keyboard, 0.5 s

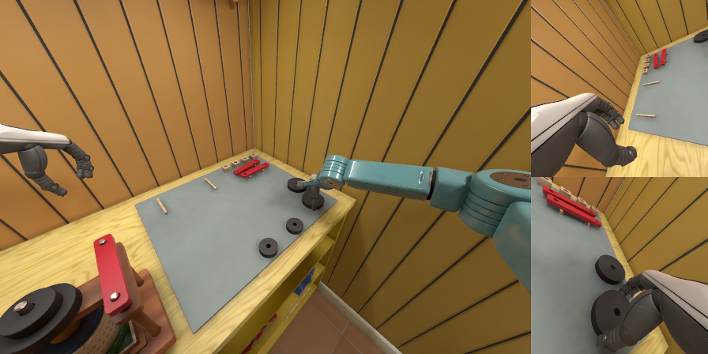R 179 457 493, 0 100 0, 11 0 99, 72, tips 15 3 125, 21 89 126, 4 91 125. L -410 227 300, 0 100 1, 1 1 -100, 44, tips 15 -18 124, 21 -77 125, 4 -77 125. Base. Head -8 36. Camera 482, 0 59 81, 100 0 0

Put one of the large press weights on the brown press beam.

R> a6 r52 s22 q1 x15
